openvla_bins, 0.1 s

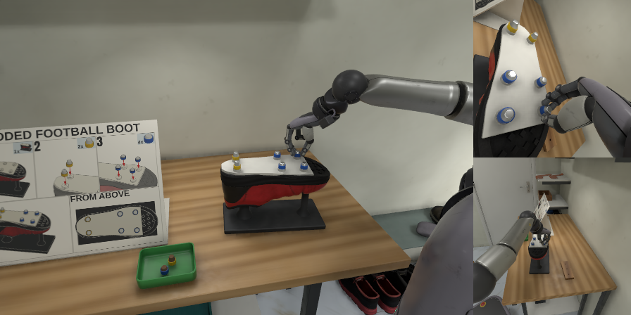R 154 -14 727, 1 89 46, -74 -30 60, 8, tips 8 30 103, 21 48 104, 5 53 105, -9 34 51. Base. Camera 510, 0 -89 -47

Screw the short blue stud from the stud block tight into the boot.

127 128 128 129 162 146 0 129 129 127 127 127 128 127 127 127 128 129 127 128 128 128
